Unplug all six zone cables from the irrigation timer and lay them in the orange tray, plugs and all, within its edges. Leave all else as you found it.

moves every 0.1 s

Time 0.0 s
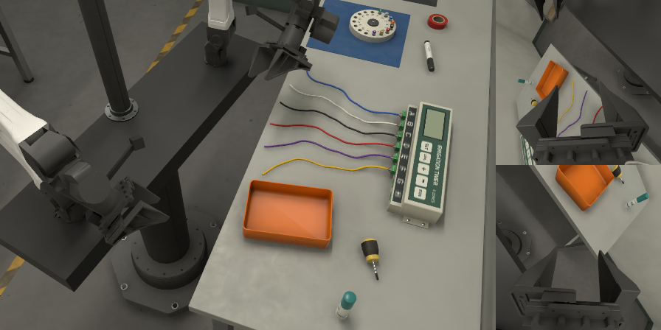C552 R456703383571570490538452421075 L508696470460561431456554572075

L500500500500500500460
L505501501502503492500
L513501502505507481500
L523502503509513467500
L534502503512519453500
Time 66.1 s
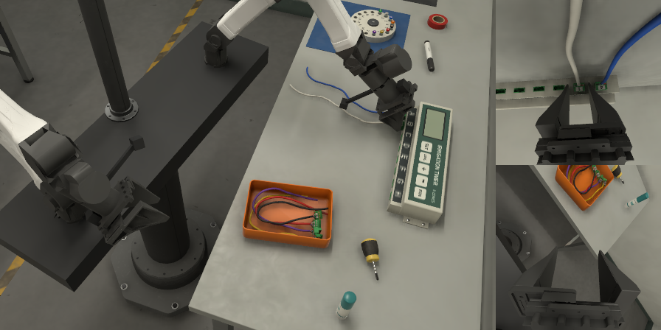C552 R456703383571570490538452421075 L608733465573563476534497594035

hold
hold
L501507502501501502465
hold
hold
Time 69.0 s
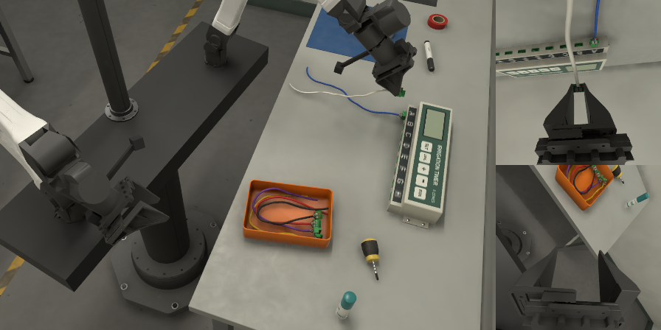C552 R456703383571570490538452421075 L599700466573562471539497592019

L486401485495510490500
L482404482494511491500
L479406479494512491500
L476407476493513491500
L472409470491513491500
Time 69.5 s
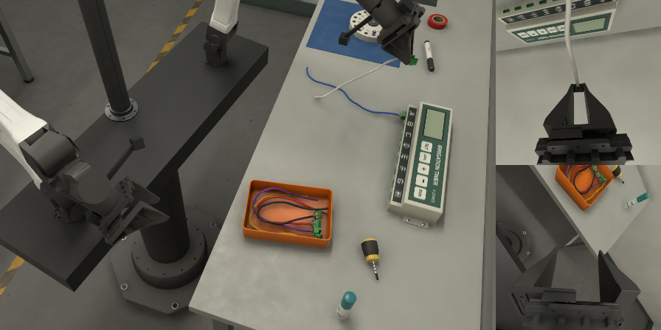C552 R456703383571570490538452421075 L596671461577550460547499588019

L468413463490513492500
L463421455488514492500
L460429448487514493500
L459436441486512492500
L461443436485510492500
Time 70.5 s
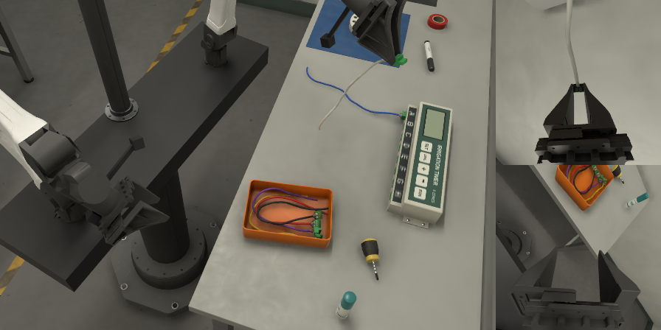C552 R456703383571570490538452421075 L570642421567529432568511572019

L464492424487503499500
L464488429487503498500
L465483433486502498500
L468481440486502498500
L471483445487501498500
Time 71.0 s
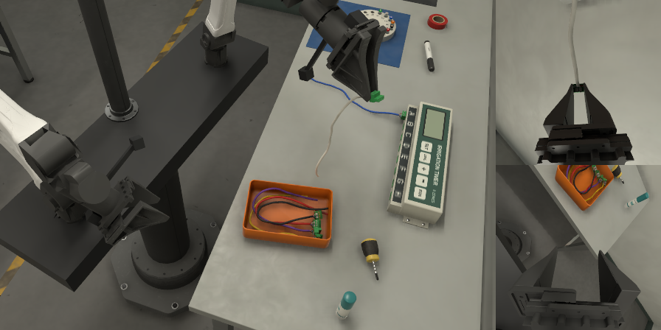C552 R456703383571570490538452421075 L555642399561523425574518565019

L475486452489501499500
L479490458491501499500
L483492465492500499500
L487493471493500499500
L491493477
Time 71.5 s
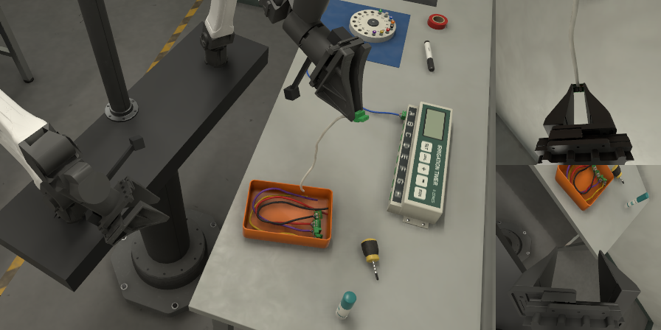C552 R456703383571570490538452421075 L547642388559519421576521562019

L494493482495500499500
hold
L499492490
hold
hold
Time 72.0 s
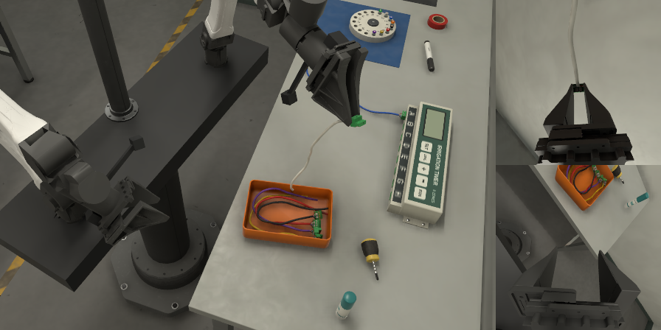C552 R456703383571570490538452421075 L545642385558518421576522561019

hold
hold
L501494493
hold
hold
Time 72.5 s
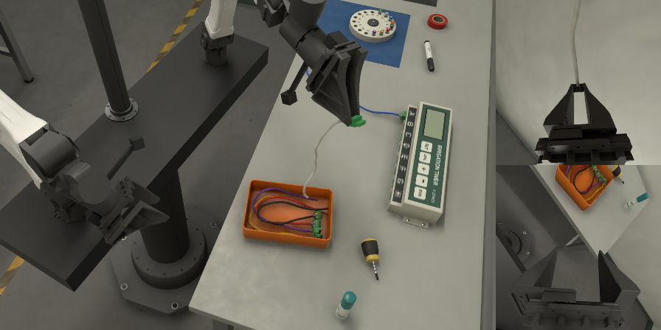C552 R456703383571570490538452421075 L545641385558518421576522561019

hold
hold
hold
hold
hold
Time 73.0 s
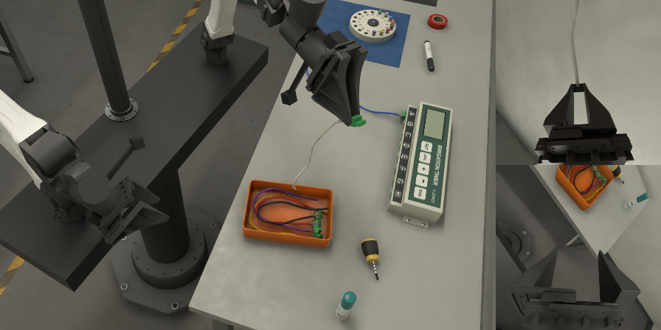C552 R456703383571570490538452421075 L545641385558518421576522561019

hold
hold
hold
hold
hold
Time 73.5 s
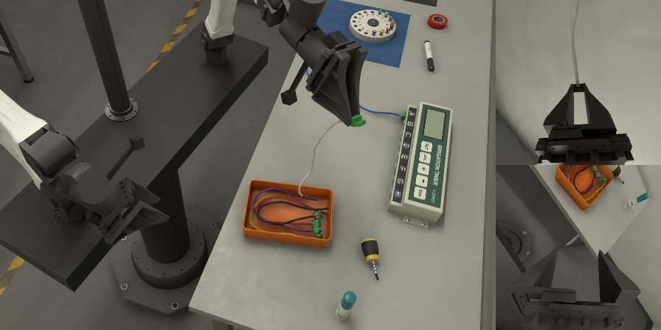C552 R456703383571570490538452421075 L545641385558518421576522561019

hold
hold
hold
hold
hold
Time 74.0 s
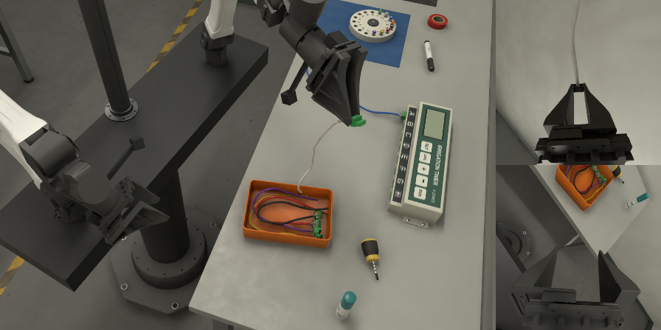C552 R456703383571570490538452421075 L545641385558518421576522561019

hold
hold
hold
hold
hold
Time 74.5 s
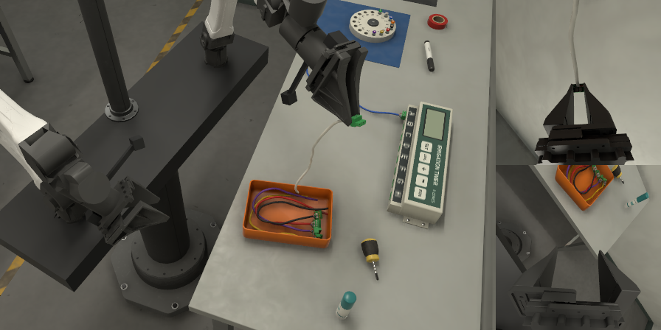C552 R456703383571570490538452421075 L545641385558518421576522561019

hold
hold
hold
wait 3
L512508497497500503500
L523520501497499506500
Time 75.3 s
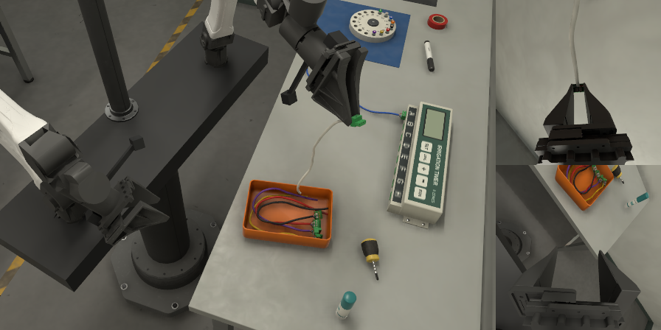C552 R456703383571570490538452421075 L545641385558518421576522561019

L538525507498496510500
L547531511500493514500
L544543509503489517500
L529553503505487520500
L508563495505487521500
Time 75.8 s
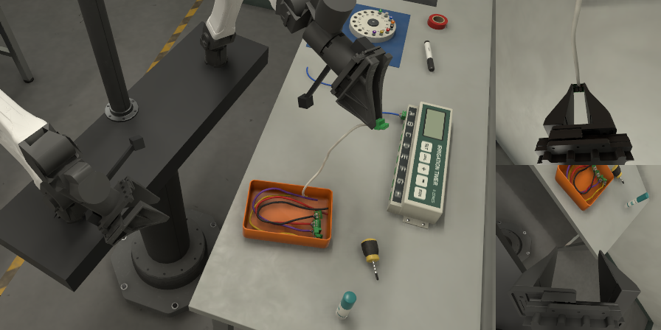C552 R456703383571570490538452421075 L558649388562524425568530567019

L494572491503487521500
L486578491502486521500
L480585492503486520500
L478591494504486520500
L479590495504485518500
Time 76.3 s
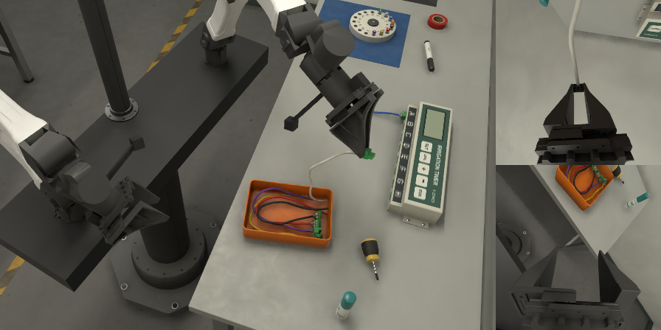C552 R456703383571570490538452421075 L554669386564540434553539575019

L479586497503485517500
L478581498503485515500
L476580500504485514500
L474581503506487514500
L473584505509489514500
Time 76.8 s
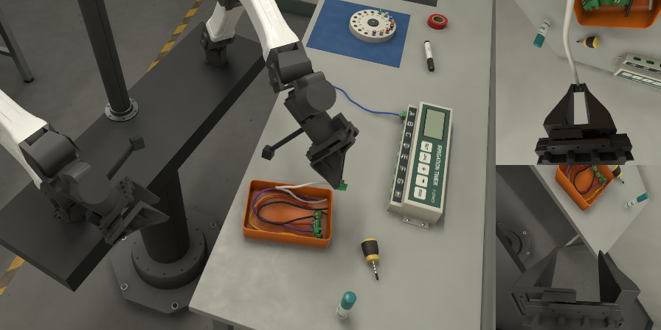C552 R456703383571570490538452421075 L546694386563555445537541583019

L472585507511492513500
L474578503511496513500
L477570500511499512500
L479563499510501511500
L482556500510502510500
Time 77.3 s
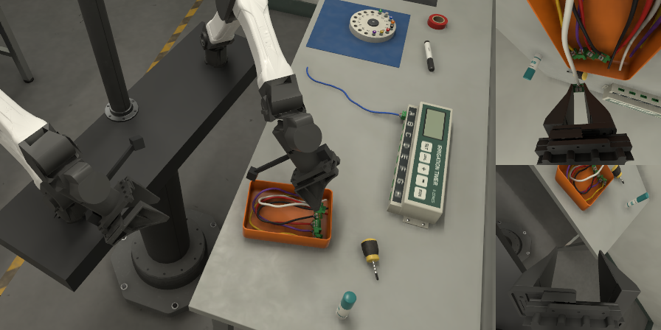C552 R456703383571570490538452421075 L538717387558567454528536589019

L484546498508503508500
L487536496506503507500
L489526495504502505500
L491520494
L493515495
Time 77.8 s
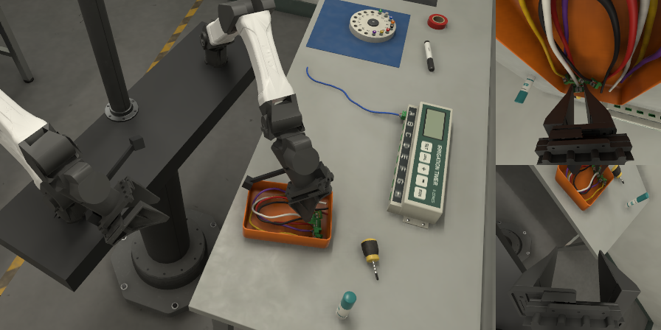C552 R456703383571570490538452421075 L535728387553574458528531591019

hold
hold
L495507496501501502500
hold
hold
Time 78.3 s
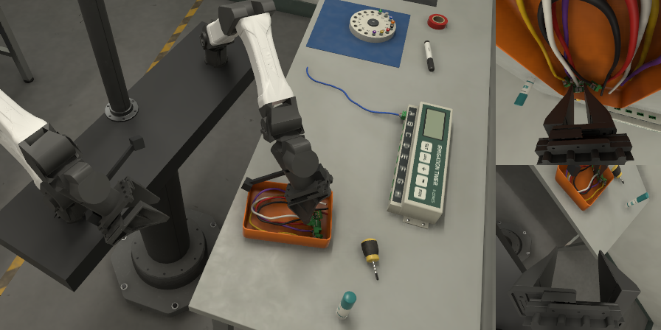C552 R456703383571570490538452421075 L535729387552574459528531591019

hold
hold
hold
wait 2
L500500500500500500500
hold
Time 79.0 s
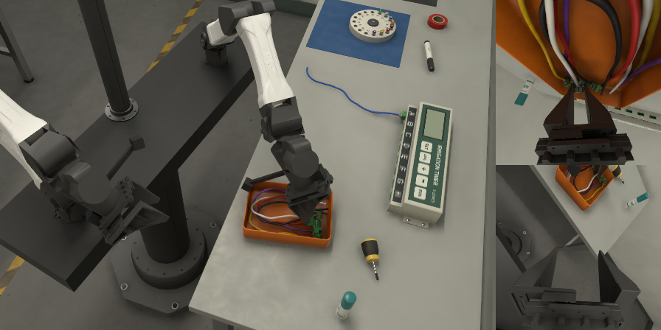C552 R456703383571570490537452421075 L535729387553574459528531591019

hold
hold
L500500500
hold
hold
hold
L499500500500500500516
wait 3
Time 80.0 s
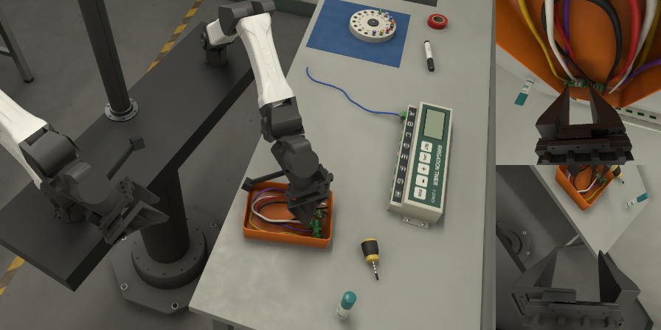C552 R456703383571570490538452421075 L536729387553574459528531591035

L499497500500501500500
L499483502500503495500
L500465506500505489500
L506445514499507483500
L513427524498508478500
L523418535497508476500
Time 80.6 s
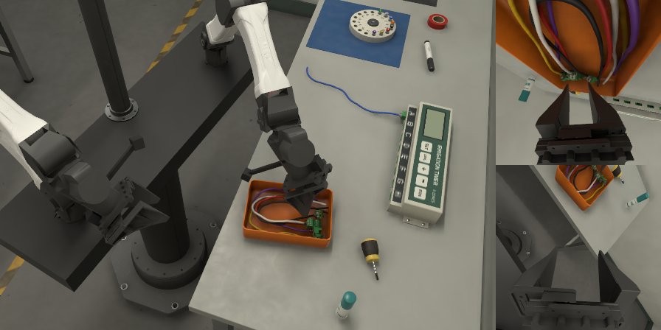C552 R456703383571570490538452421075 L536722392556571458535526590035

L533421545496507477500
L539438556498506480500
L546460567501504483500
L550480574504502486500
L549491575505502489500
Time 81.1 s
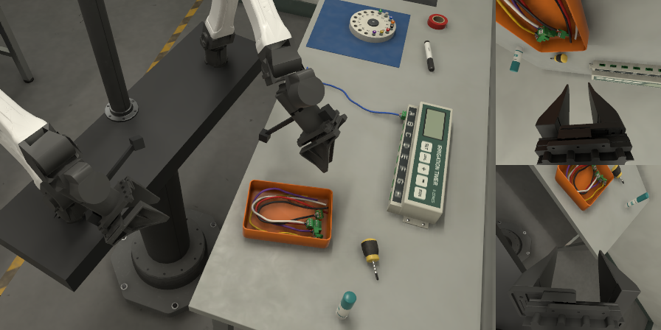C552 R456703383571570490537452421075 L549705411567559455541520589035

L547496572505502490500
L547496569504503491500
L548495567503502490500
L549496567503502490500
L550498567503502490500
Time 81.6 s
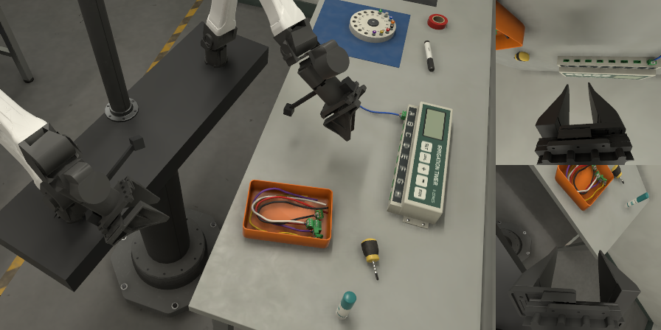C552 R456703383571570490538452421075 L566708437573557462539511591035

L549502566504502491500
L546511564505503493500
L545517562506503495500
L549514559506503494500
L556512556505502493500
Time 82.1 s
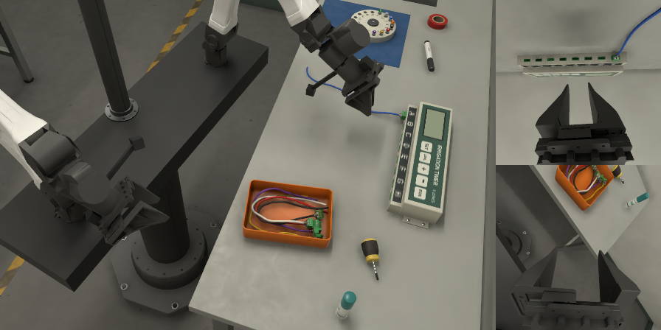C552 R456703383571570490538452421075 L583711460577555468536503593035

L560517556506501494500
L562522553506500495500
L561526540504500497500
L556529525503500499500
L543535510503501503500
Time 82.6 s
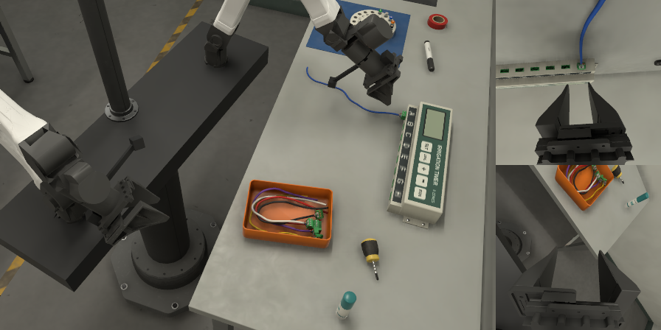C552 R456703383571570490538452421075 L600720476579556475532497595035

L529541501503502507500
L521540496503503509500
L516537495503503510500
L514531495503502510500
L512525496
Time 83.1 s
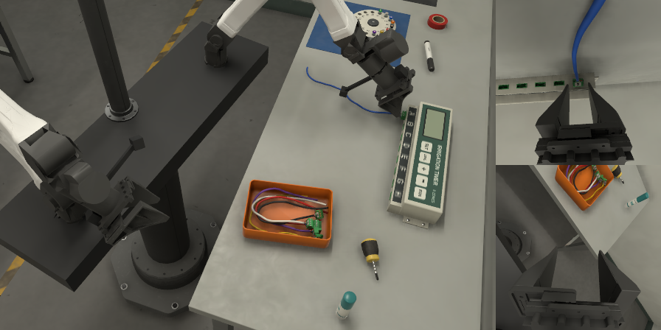C552 R456703383571570490538452421075 L610731475575562476533497594035

L510519497
L506515498
hold
L502510500
hold
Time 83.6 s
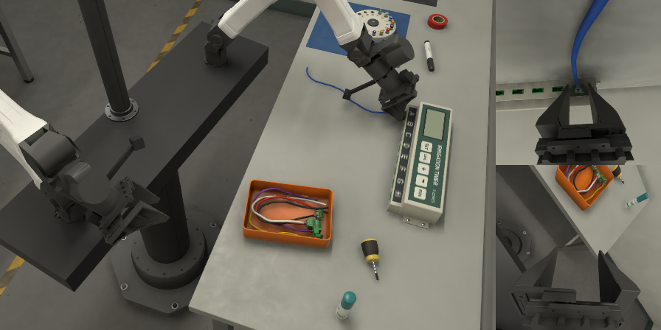C552 R456703383571570490537452421075 L611734475573564477533497594035

hold
hold
hold
L500507500501501502465
hold
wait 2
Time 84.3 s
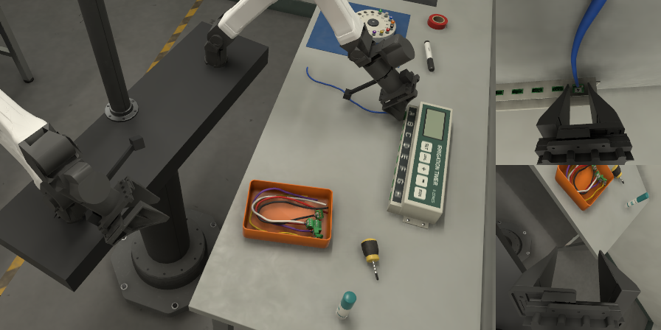C552 R456703383571570490538452421075 L612734475573564477533497594022

hold
L501507501501501502500
L499505501
L493497503501500502500
L486489504501498502500
L479486507502498505500
L473485509503498507500
L469485512504498509500
L465485513505498511500
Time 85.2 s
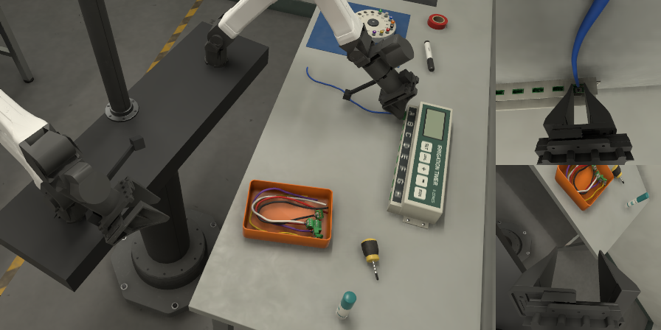C552 R456703383571570490538452421075 L611733474574563476533497594019

L463485514505498512500
L463485515
L466485514505498511500
hold
hold
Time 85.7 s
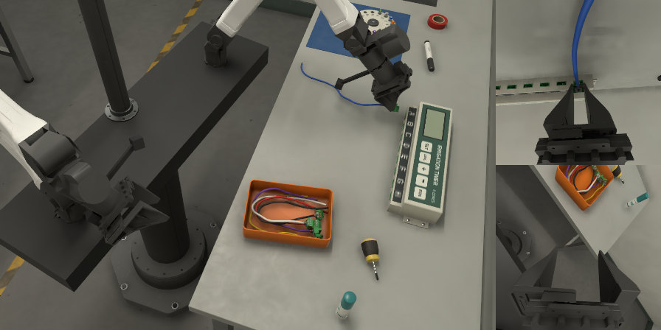C552 R456703383571570490538452421075 L604728477569569479533496594019

hold
hold
L494501503
hold
L497488500500501499500
L501469496498503496500
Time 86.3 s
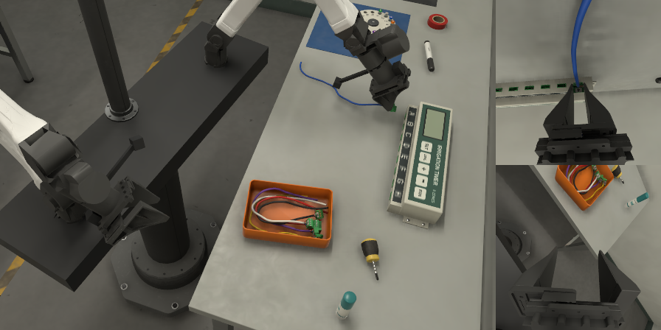C552 R456703383571570490538452421075 L603729478568571480533496594019

L502448495497506494500
L501427495496507492500
L501409493495509490500
L501399492495510488500
L499396488494511488500
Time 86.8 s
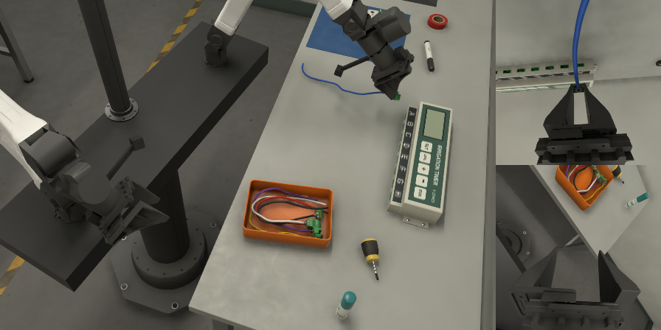C552 R456703383571570490537452421075 L602713477570566474537497593019

L493398484494513489500
L487403482494514491500
L482408481494515492500
L478409478494515492500
L474409475493516492500
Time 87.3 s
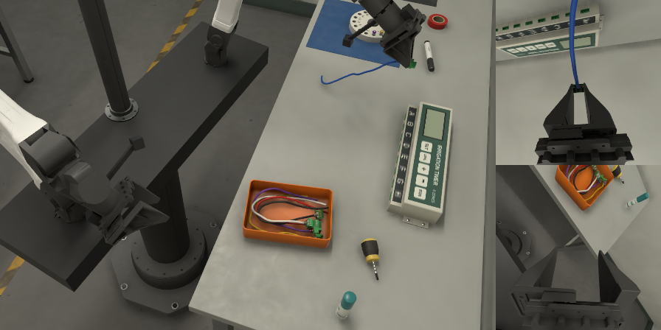C552 R456703383571570490538452421075 L602685472574556463546498589019

L470410468492517492500
L467411458491519492500
L462417449489520492500
L459424441488520493500
L456433437487518494500
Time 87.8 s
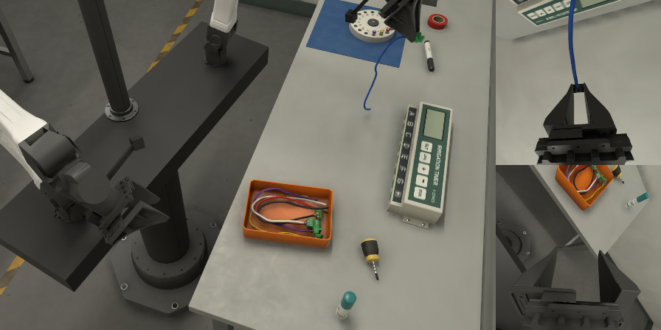C552 R456703383571570490538452421075 L595658462572544447559500580019

L456440434486516493500
L459454430487514495500
L463472425488512498500
L466480421488510499500
L467481420488508499500
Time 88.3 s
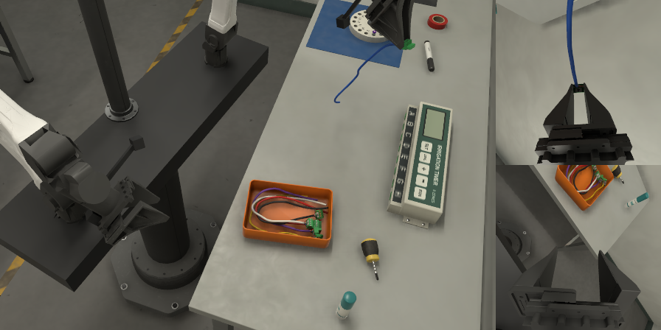C552 R456703383571570490538452421075 L581646440562535430573506568019

L467483420487507499500
L466486422488506500500
L464487423488505500500
L464486423487505500500
L465484425487504499500
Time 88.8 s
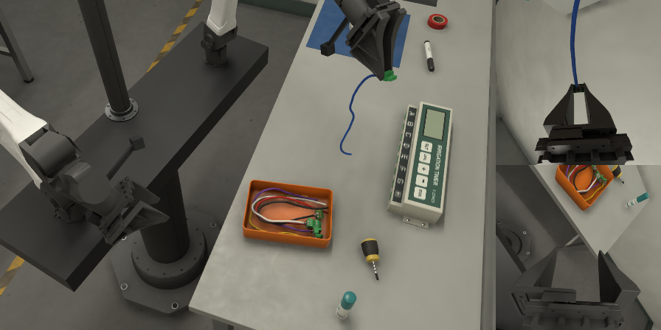C552 R456703383571570490537452421075 L564644412551529419581514556019

L467485428488504499500
L470487434489504500500
L473488440490503500500
L476490447491503500500
L479492454492502500500
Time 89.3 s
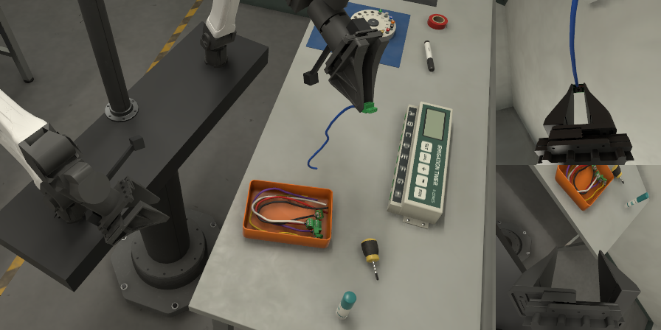C552 R456703383571570490537452421075 L552642393545522413585519549019

L482493461493502500500
L486495467493501500500
L489495473
L493495479495500500500
L496494484
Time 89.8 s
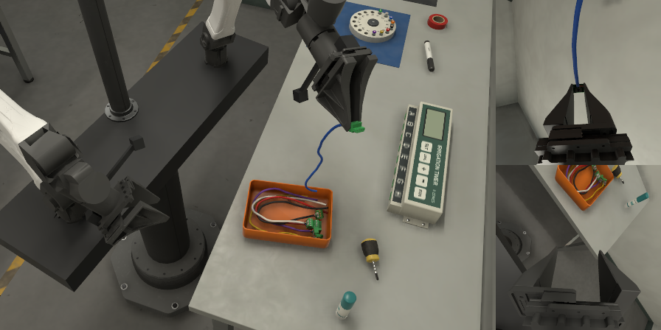C552 R456703383571570490538452421075 L545643382541519411587521545019

hold
hold
hold
hold
hold
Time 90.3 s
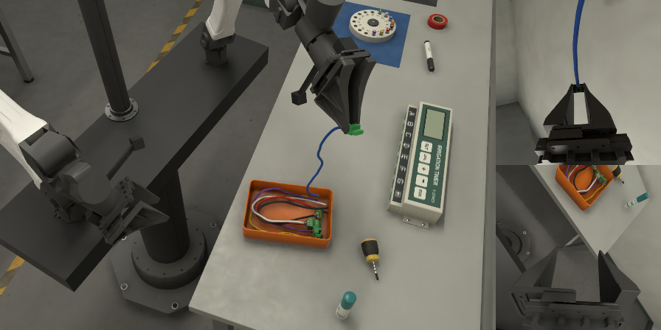C552 R456703383571570490538452421075 L544642381541519411587522544019

hold
hold
hold
hold
hold
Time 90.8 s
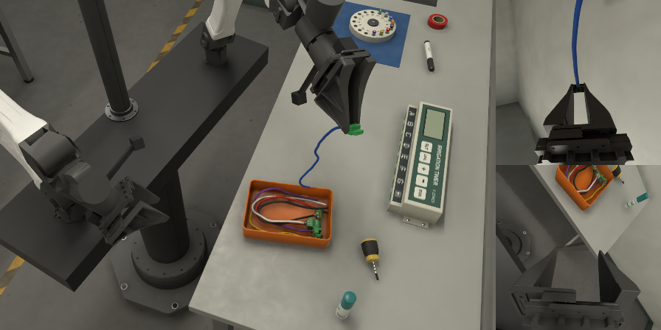C552 R456703383571570490538452421075 L544642381541518411587522544019

hold
hold
hold
hold
hold
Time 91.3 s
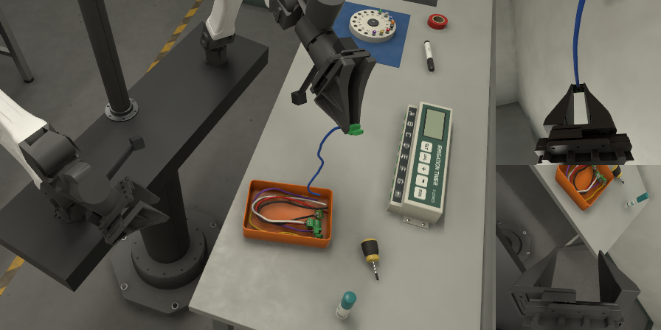C552 R456703383571570490538452421075 L544642381541518411587522544019

hold
hold
hold
hold
hold
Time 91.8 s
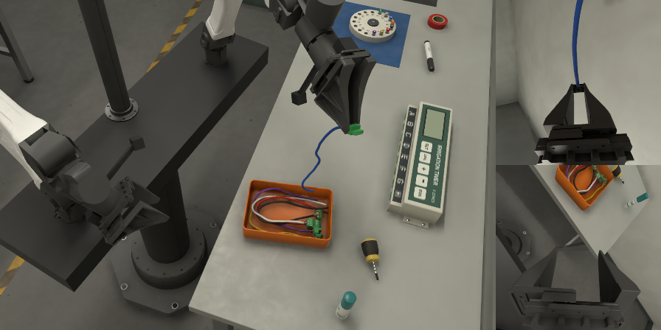C552 R456703383571570490538452421075 L544642381541518411587522544019

hold
hold
hold
hold
hold
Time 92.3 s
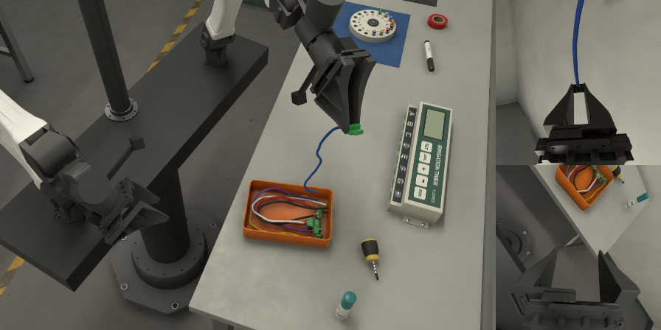C552 R456703383571570490538452421075 L544642381541518411587522544019

hold
hold
L509511500501501504500
L518526505506501508500
L528543509511498509500
L533559509515495509500
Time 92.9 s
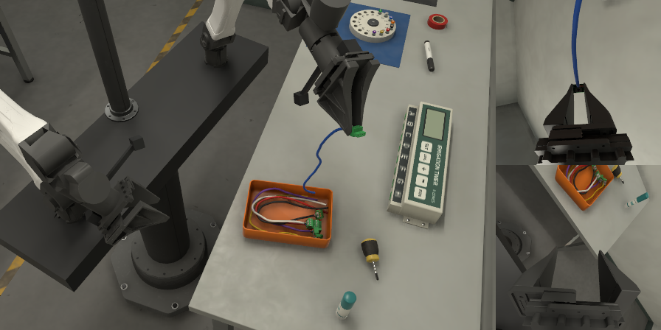C552 R456703383571570490537452421075 L546644381540520411587523544019

L524573501514491511500
L506582489510490514500
L489584481505489516500
L480586479501488518500
L474585477499487517500
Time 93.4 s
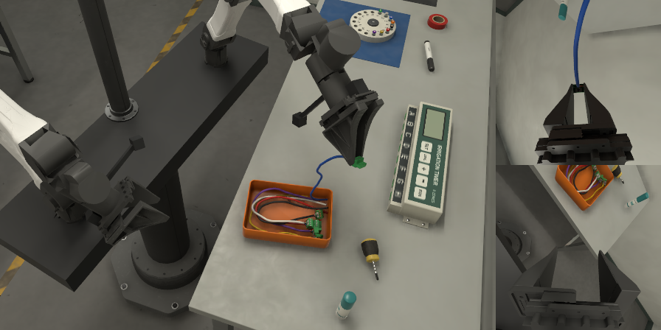C552 R456703383571570490538452421075 L549668380544537418578528555019

L474581477499486516500
L478576479499484515500
L482573483501483513500
L484577493506481513500
L483583505511480513500
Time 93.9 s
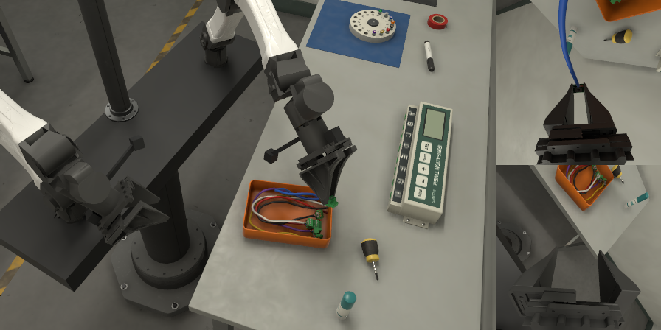C552 R456703383571570490538452421075 L539691374547547426566538565019

L484585518514480514500
L487585530516480514500
L492583542518479514500
L499579550518479513500
L500572552517480512500
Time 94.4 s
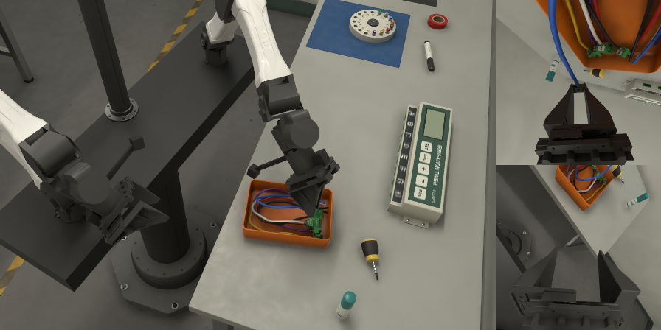C552 R456703383571570490537452421075 L536713382552563442548535581019

L500566551516482511500
L499559548515484510500
L501552544513485509500
L502545538512487508500
L502539533510489506500
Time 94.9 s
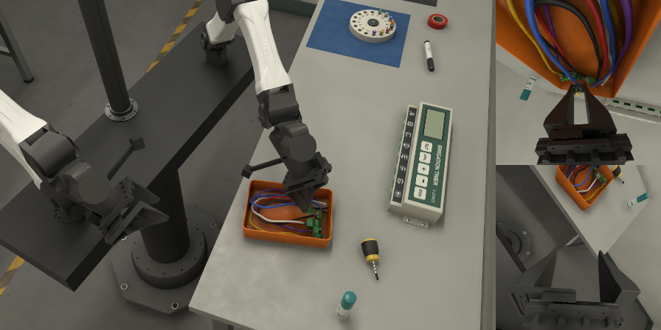C552 R456703383571570490538452421075 L536726393553573457533529590019

L501534527509492505500
L501529522
hold
L501521515506496502500
hold
